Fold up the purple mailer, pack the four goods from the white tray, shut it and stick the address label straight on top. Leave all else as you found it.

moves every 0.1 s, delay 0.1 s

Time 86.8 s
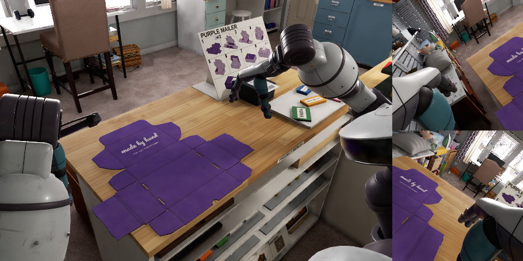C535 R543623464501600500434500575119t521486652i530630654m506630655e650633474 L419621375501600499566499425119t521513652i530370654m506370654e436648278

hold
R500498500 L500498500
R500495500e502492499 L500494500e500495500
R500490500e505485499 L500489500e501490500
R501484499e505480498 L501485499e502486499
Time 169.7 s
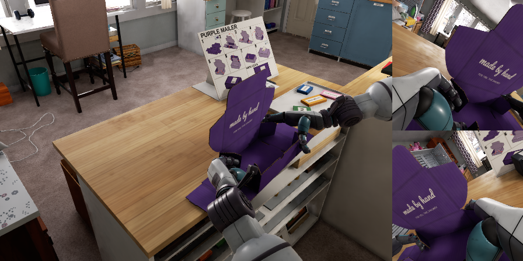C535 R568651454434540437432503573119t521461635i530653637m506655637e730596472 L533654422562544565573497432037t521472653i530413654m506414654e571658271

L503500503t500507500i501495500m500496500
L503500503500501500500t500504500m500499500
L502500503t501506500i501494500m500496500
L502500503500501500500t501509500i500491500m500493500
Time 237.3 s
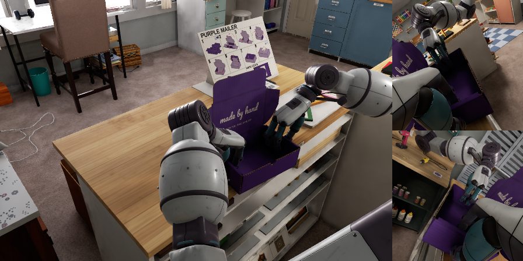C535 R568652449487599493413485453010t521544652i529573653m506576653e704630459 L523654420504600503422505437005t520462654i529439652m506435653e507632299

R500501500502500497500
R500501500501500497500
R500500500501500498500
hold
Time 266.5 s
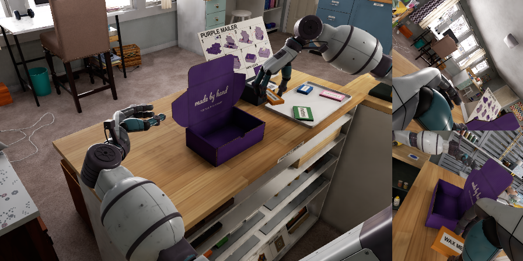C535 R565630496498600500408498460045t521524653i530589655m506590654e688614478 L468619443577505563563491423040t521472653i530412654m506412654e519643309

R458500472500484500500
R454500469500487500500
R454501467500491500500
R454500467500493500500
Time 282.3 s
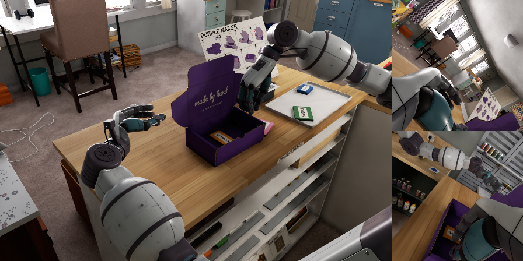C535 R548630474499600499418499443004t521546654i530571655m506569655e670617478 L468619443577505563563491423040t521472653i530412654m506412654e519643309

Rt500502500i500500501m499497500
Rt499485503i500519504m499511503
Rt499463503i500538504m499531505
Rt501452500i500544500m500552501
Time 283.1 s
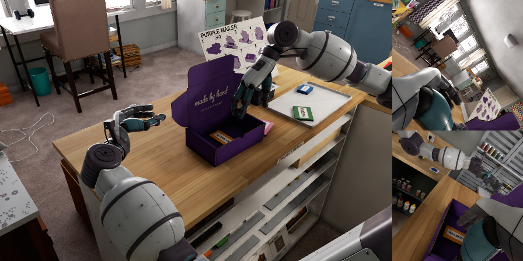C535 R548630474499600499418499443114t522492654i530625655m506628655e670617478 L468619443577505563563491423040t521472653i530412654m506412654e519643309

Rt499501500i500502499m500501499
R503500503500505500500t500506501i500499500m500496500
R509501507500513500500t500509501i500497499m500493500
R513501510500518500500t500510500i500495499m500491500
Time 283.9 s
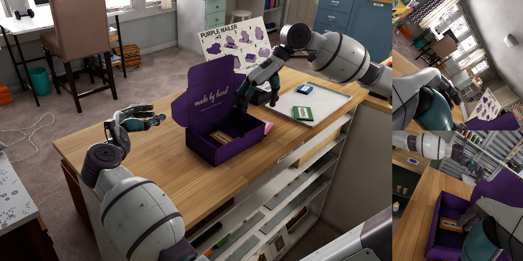C535 R554631480499600499404499474088t522505653i530614655m506614655e683618476 L468619443577505563563491423040t521472653i530412654m506412654e519643309

R513501511500518500500t500504500i500496500m500495500
R513501510500519500500t500504500i500497500m500495500
R514501511500519500500i500496500m500496500
R514501511501519500500i500496500m500497500
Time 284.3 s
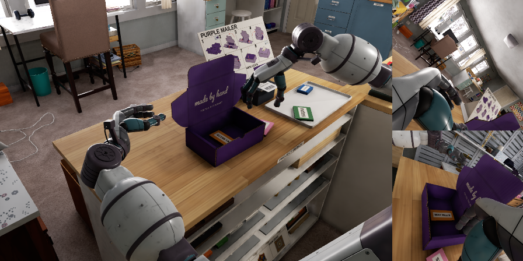C535 R560631484498600500400498501074t522511653i530607655m506605655e692619474 L468619443577505563563491423040t521472653i530412654m506412654e519643309

R513502510501519500500i500500499
R511504510501519500500t500506500i500498500m500498500
R509508510500519500500t500501500i500499500m500499500
R504516508500519500500t500499500
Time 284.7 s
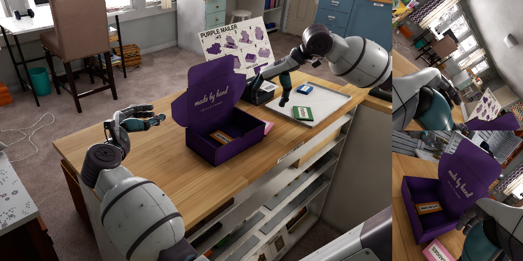C535 R565632489498600501405498530067t522515653i530603655m506603655e697621471 L468619443577505563563491423040t521472653i530412654m506412654e519643309

R498525506501518500500m500501500
R496523504501513500500
R497511501501506500500
R499502500
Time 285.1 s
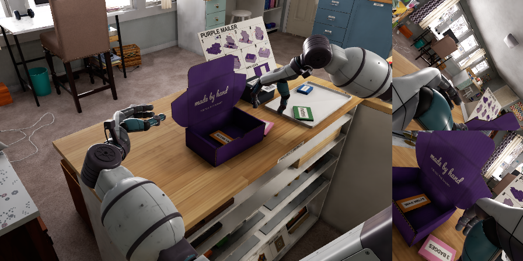C535 R565641492498600501414498550069t522513653i530603655m506603655e696626467 L468619443577505563563491423040t521472653i530412654m506412654e519643309

hold
hold
hold
R496516493
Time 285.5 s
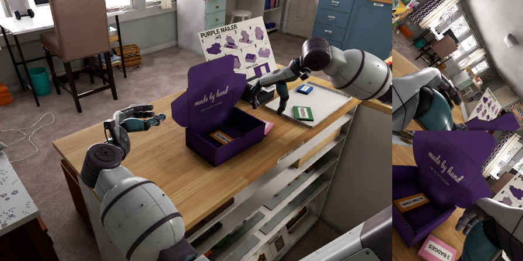C535 R565641491498600501414497550069t522513653i530603655m506603655e696626467 L468619443577505563563491423040t521472653i530412654m506412654e519643309

R492532487
R493538487
R496532493
R499524498
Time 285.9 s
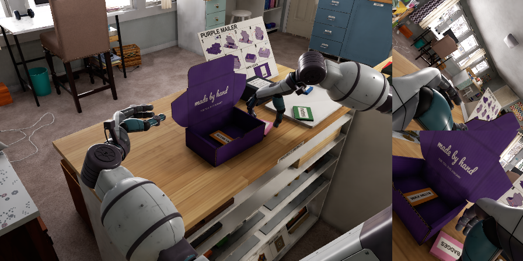C535 R562655487498600501414498550069t522513653i530603655m506603655e696632461 L468619443577505563563491423040t521472653i530412654m506412654e519643309

R500515500
R500506500
hold
hold
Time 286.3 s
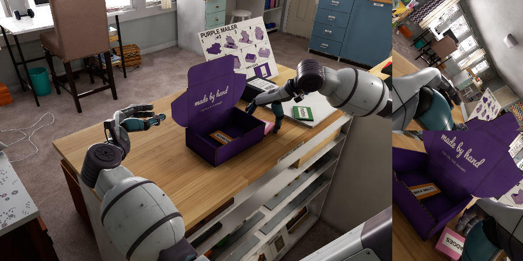C535 R562658487498600501414498550069t521513653i530603655m506603655e696632460 L468619443577505563563491423040t521472653i530412654m506412654e519643309

Rt500499500
hold
R500502500
R500501500t500502500i500498500m500498500
Rt500505500i500495500m500495500
Rm500495500
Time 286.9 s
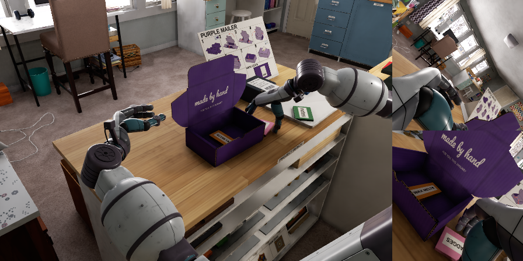C535 R562658487499600501414498550068t521513653i530602655m506602655e696632460 L468619443577505563563491423040t521472653i530412654m506412654e519643309

R500500500t500505500i500495500m500495500
Rt500505500i500495500m500495500
Rt500505500i500495500m500495500
R500501500i500495500m500495500
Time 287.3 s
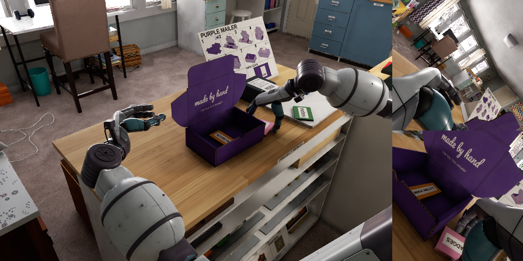C535 R562657487498600501414498550058t521517653i530595655m506595655e696632460 L468619443577505563563491423040t521472653i530412654m506412654e519643309

Rt500505500i500495500m500495500
Ri500495500m500495500
Rt500501500i500499500m500499500
Rt500505499i500497499m500499499
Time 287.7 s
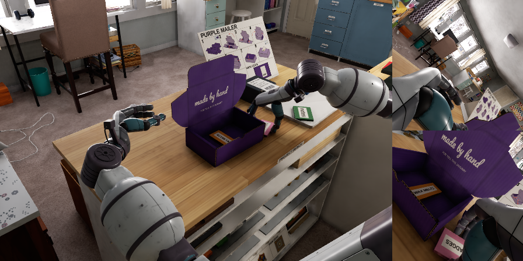C535 R562657487498600501414498550051t521519653i529590654m506591654e696632460 L468619443577505563563491423040t521472653i530412654m506412654e519643309

Rt501510499i500495499m500498499
R500500500t501513499i500493499m500496499
R501497501
R502493502t501513499i500492499m500495499
R503486503i500491499m500494499
R504481503
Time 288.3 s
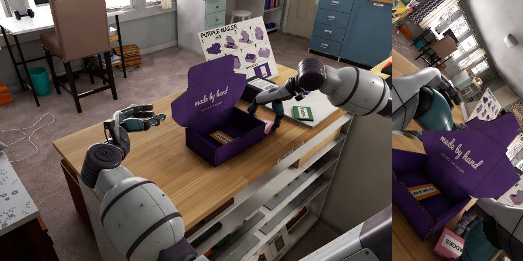C535 R563654488498600502414497550049t522521653i530590655m506590655e697631461 L468619443577505563563491423040t521472653i530412654m506412654e519643309

R504475504t500513498
R504474503
R502482502
Rt501508499i500494499m500495499
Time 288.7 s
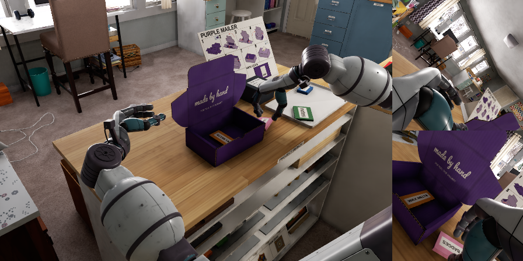C535 R564645489498600502414497550031t522532652i530582654m506585654e697628464 L468619443577505563563492423040t521472653i530412654m506412654e519643309

R500500500t500505500i500495499m500495500
Rt499496502i500501501m500499501
Rt499497502i500500501m500498501
Rt500501501i500499501m500496500
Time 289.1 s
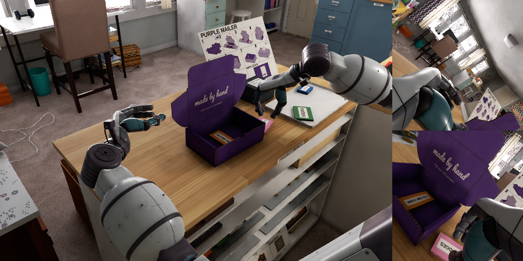C535 R564645489498600502414497550029t521532653i530580654m506582654e696628465 L468619443577505563563491423040t521472653i530412654m506412654e519643309

R500500500t500505500i500496500m500495500
Rt500506500i500496500m500495500
Rt500505500i500496500m500496500
Rt500504500i500496500m500495500
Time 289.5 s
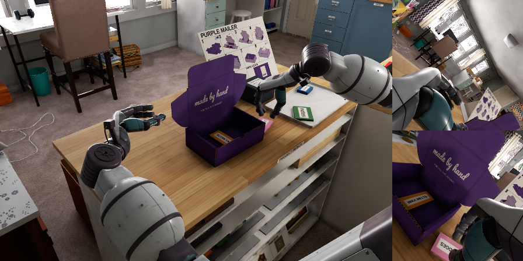C535 R564645489498600501414497550017t522538653i529575654m506575654e696628465 L468619443577505563563491423040t521472653i530412654m506412654e519643309

Rt500505500i500496500m500495500
Rt500504500i500495500m500495500
Rt500505500i500495500m500495500
Rt500505500i500495500m500495500
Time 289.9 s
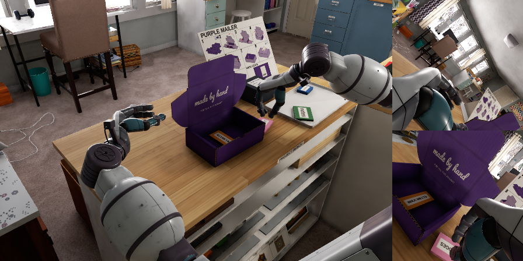C535 R564645489498600502414497550007t522543653i529570655m506570654e696628465 L468619443577505563563491423040t521472653i530412654m506412654e519643309

Rt500505500i500495500m500495500
R499503501t500505500
R496511504t499505500
R494519506499501499500t500506498i500496498m500498499
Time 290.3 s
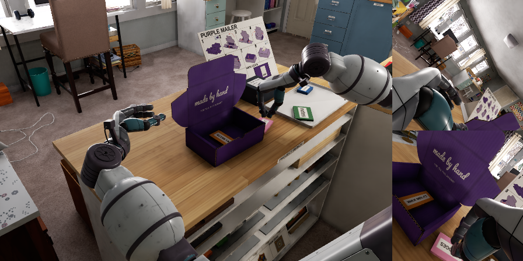C535 R564646490498600501414498550000t522549654i529566655m506564654e696629464 L468619443577505563563492423040t521472653i530412654m506412654e519643309

R494520506t501513495i500490496m500496498
R495518505t501511496i500491497
R498514502t501504499i500496499m501500500
R501510501500500500500t500501500i500498500m500501501
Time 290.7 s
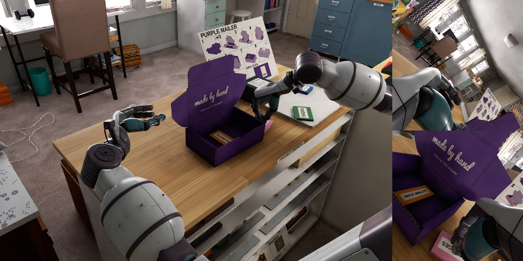C535 R562654491499600500414499551000t521551653i530565655m506562653e694631462 L468619443577505563563491423040t521472653i530412654m506412654e519643309

R506504504i500498499
R510501508t500503499i500497499
R511501510t501512496i499491496m500497498
R510498509t502513495m500498498
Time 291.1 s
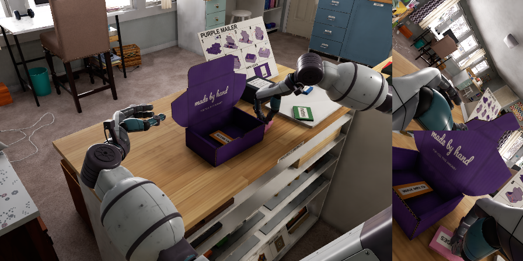C535 R565655494499600500414499551000t521551653i530565655m506562654e698630463 L468619443577505563563491423040t521472653i530412654m506412654e519643309

R506488505500498500500t500492501i500510502m500516503
R503481502500494500500t500463503i501538503m499542504
R501483502500488500500t500454503i501552501m500552501
R501490503500483500500t501459500i499539498
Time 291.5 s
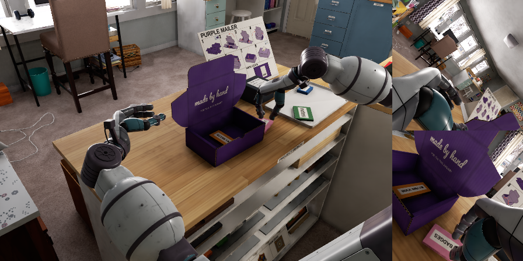C535 R567649496499600501410499543059t521521656i531600658m505601657e700625466 L468619443577505563563492423040t521472653i530412654m506412654e519643309

R502493503500482500500t500475497i499520496m501519497
R502493503499481501500i499507498
R503493503499481500500
R502492503499481500500t500498500i500501500
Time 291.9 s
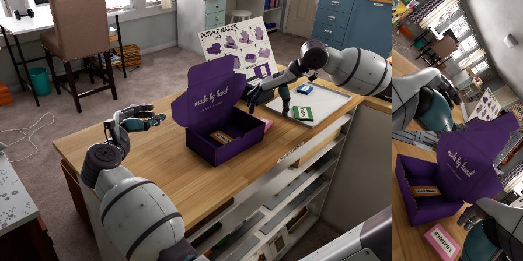C535 R568646497499600501401499516103t521497653i530620654m506620654e702619471 L468619443577505563563491423040t521472653i530412654m506412654e519643309

R501493503499482500500
R501494503499482500500
R500495503499481500500
R499495503500481501500
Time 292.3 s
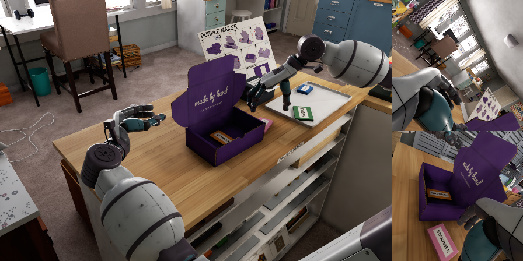C535 R568644498499600500400499492104t521496653i530620654m506620654e701616474 L468619443577505563563491423040t521472653i530412654m506412654e519643309

R498495502500482501500
R498495502499482500500
R497495503499482499500
R496496503500481500500
